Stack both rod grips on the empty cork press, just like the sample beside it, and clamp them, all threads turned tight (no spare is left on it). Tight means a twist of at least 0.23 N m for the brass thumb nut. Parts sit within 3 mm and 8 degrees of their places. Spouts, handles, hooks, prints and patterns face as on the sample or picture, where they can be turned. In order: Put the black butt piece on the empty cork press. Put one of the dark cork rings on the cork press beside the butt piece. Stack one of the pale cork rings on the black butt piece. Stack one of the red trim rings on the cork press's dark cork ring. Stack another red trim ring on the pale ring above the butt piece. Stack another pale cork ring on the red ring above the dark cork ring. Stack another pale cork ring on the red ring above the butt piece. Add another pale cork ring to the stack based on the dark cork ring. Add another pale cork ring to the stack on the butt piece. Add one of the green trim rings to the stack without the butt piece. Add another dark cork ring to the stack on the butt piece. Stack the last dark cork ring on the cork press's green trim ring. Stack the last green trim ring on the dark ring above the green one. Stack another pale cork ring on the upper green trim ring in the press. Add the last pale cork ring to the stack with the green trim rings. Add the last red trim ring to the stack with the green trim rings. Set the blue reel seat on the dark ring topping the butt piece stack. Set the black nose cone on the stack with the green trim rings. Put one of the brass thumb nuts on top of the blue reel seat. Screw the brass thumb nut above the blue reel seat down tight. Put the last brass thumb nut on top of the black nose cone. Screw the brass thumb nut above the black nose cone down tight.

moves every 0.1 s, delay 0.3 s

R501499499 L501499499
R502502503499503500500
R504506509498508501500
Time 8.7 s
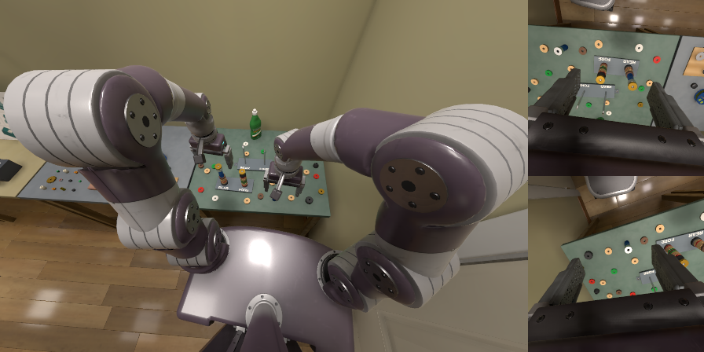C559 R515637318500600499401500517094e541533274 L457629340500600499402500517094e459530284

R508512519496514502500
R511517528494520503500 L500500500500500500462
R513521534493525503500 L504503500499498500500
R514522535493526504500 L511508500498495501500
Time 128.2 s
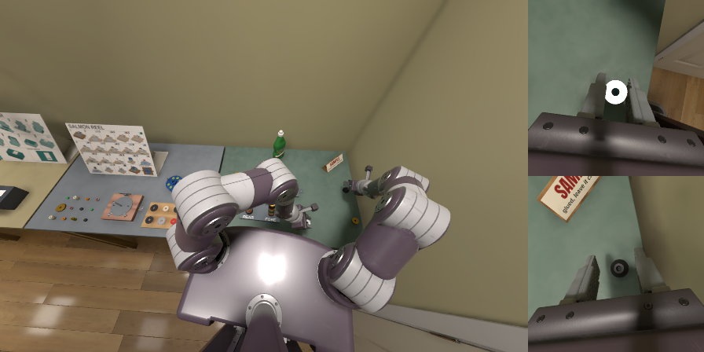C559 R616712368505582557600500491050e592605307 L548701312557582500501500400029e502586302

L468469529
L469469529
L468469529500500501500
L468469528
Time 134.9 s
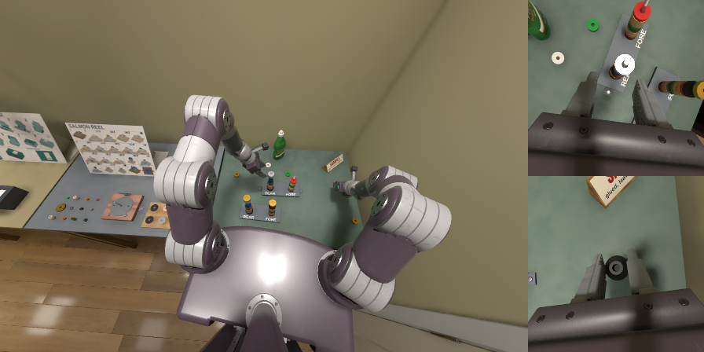C559 R594709366497582557600499507032e580599305 L496685368544589509520499402050e466571333

R447476494500490500500 L463529519496484512500
R447476495499490501500 L463529519496484512500
R447477495499489501500 L464529519495484512500
R448477495499489501500 L464529518494484511500
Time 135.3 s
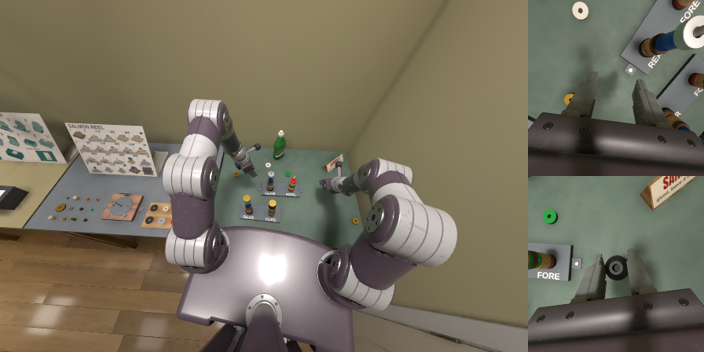C559 R572699363490583554598499521032e568589302 L481698376526596511542499409050e463579340

R448477495499490501500 L465529517494484511500
R451477495499490501500 L466527516494485510500
R460481495499492500500 L472522513495488508500
R472487496499494500500 L480515509496492506500
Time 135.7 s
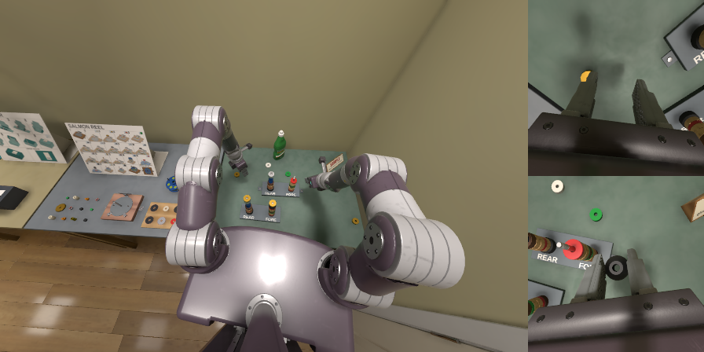C559 R551690361482584551594499534032e558579299 L466710384509599505561499421050e460591348

R486493498 L490508504498496504500
R496498499
hold
hold
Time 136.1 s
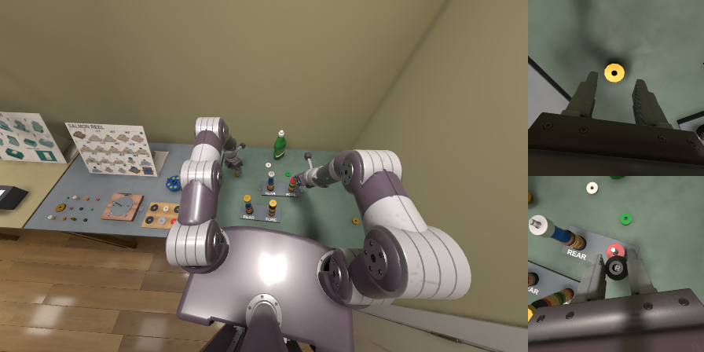C559 R539684360478585548591499542032e553574298 L458717388501600499571499429050e458601350

hold
hold
L501499499
R501499499
L501499498
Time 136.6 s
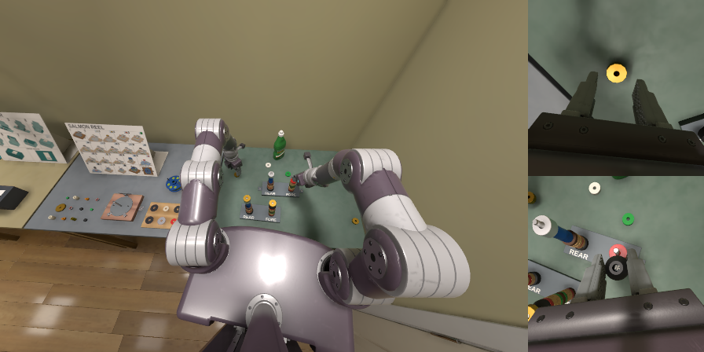C559 R539684360478585548591500542032e552574298 L458717388500600500571500429050e458601350

R501499498
hold
hold
R498499504
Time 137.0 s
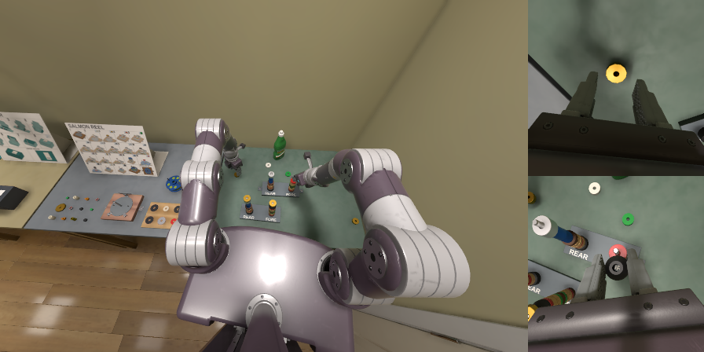C559 R539684360478585548591500543032e552574298 L458717388500600500571500429050e458601350

R495500510
R494501513
R494501512
R496502507
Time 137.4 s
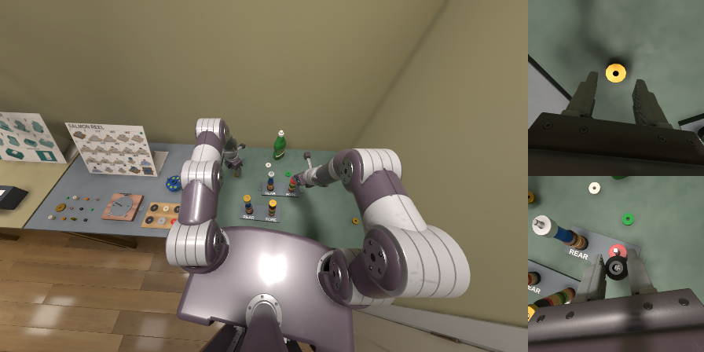C559 R538684362478585548591500542032e552575300 L458717388500600500571500429050e458601350

R498502503
R500503500
R500504499
R500505499
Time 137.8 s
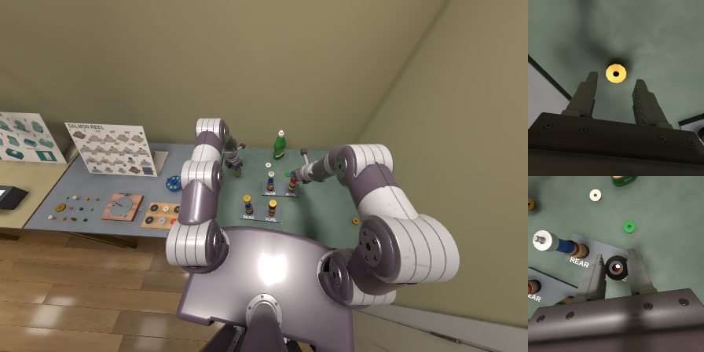C559 R536685366478585548591500542032e551576303 L458717388500600500571500429050e458601349

R500506499
hold
hold
hold
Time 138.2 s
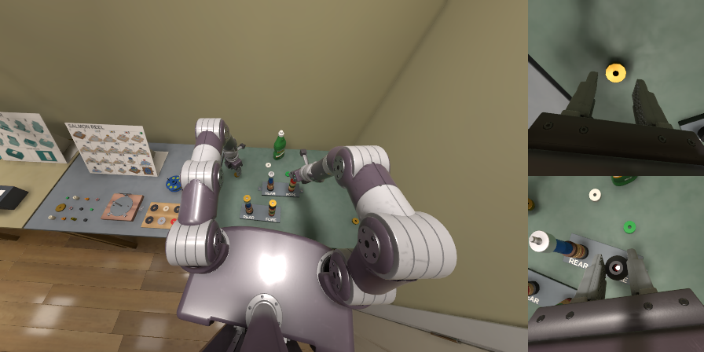C559 R536688366478585548590500543032e551579303 L458717388500600500571500429050e458601350

hold
R501504499
R500509499 L501501499
R500511499 L501514500
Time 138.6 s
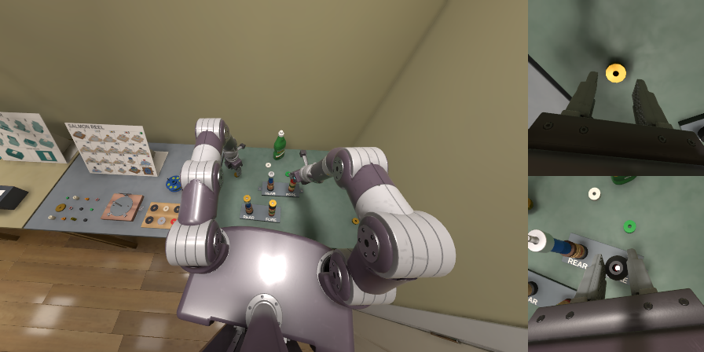C559 R536688366478585548591499542032e551579303 L458717388500600500571500429050e458601350

R500509499501500501500 L501527500
R501510499503500502500 L500526499
R501509498504500502500 L500516499
R501507498503500501500 L500507499
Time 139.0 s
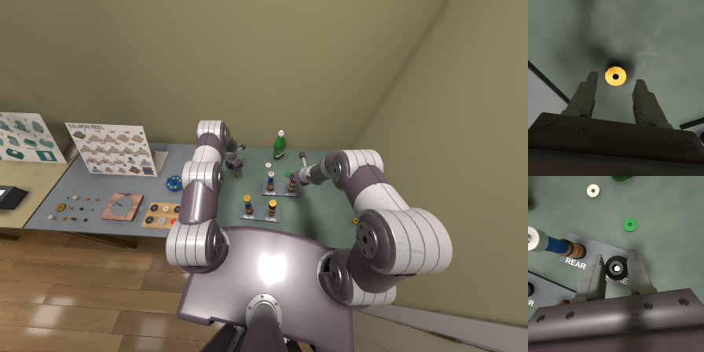C559 R536692366477584548590500543032e551583304 L458723388500600499571500429050e458607350

R501503498502500500500 L501503498
L501501499
R500500499
hold
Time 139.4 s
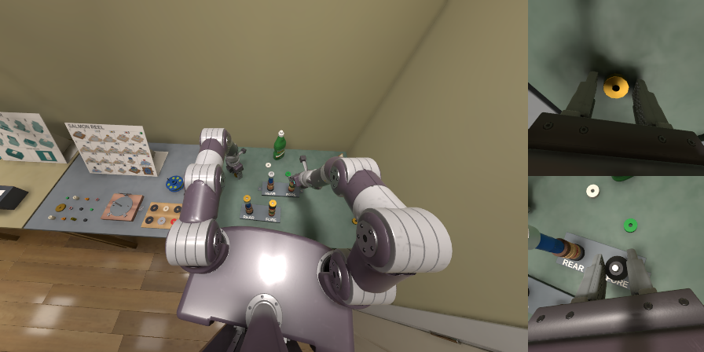C559 R536696366476582552590500543031e551588302 L458728388500600500571500429050e458612350

R500499499500500500515 L500499499500499500479
hold
hold
hold
